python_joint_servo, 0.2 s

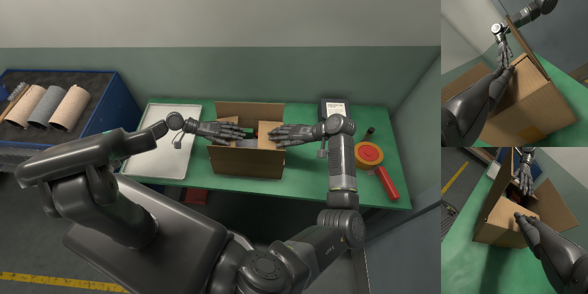R joints 50 28 -35 70 82 -87 -66, 522 -165 113, 0 6 -100, 2 100 6, 31, tips 56 104 75, 27 144 97, 4 156 97, -18 145 97, -39 123 85. L joints 26 43 -37 102 91 -48 -49, 439 107 99, 15 -39 -91, -32 85 -42, 28, tips 55 -104 74, 27 -144 96, 6 -151 105, -18 -145 97, -40 -122 86. Torso joints 330. Base. Camera -4 -224 945, 42 33 -84, 46 -88 -12
right.servo_j([0.869, 0.483, -0.603, 1.228, 1.423, -1.524, -1.159])
right.gripper.move(0.031)
right.move_thumb(0.056, 0.104, 0.075)
right.move_index(0.027, 0.144, 0.097)
right.move_middle(0.004, 0.156, 0.097)
right.move_ring(-0.018, 0.145, 0.097)
right.move_little(-0.039, 0.123, 0.085)
left.servo_j([0.458, 0.753, -0.646, 1.782, 1.588, -0.830, -0.852])
left.gripper.move(0.028)
left.move_thumb(0.055, -0.104, 0.074)
left.move_index(0.027, -0.144, 0.096)
left.move_middle(0.006, -0.151, 0.105)
left.move_ring(-0.018, -0.145, 0.097)
left.move_little(-0.040, -0.122, 0.086)
torso.move(0.330)
base.move(0.000, 0.000, 0.000)

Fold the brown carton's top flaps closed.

right.servo_j([0.873, 0.484, -0.612, 1.224, 1.411, -1.526, -1.156])
right.gripper.move(0.029)
right.move_index(0.027, 0.145, 0.094)
right.move_middle(0.003, 0.153, 0.102)
right.move_ring(-0.018, 0.145, 0.098)
right.move_little(-0.039, 0.122, 0.085)
left.servo_j([0.523, 0.606, -0.685, 1.647, 1.583, -0.826, -0.925])
left.move_middle(0.005, -0.152, 0.103)
